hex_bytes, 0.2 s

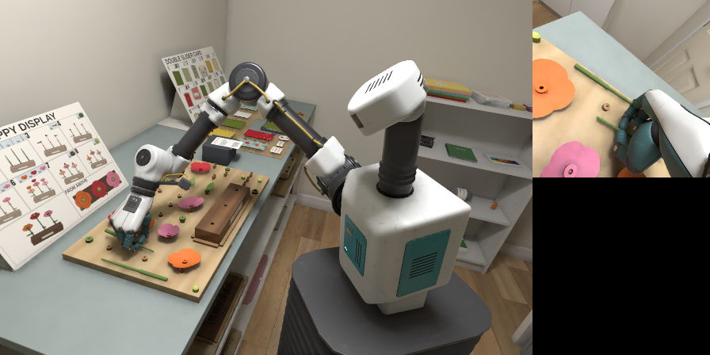R -259 592 633, 0 100 0, -32 0 -95, 0, tips 17 38 105, 19 53 107, 6 45 63, -10 42 56, -22 41 51. Base. Camera 618, 6 49 87, 99 -11 0

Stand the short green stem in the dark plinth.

8097FE73B800800800FFF8008008008008008008008008008058167F6800800800800800800
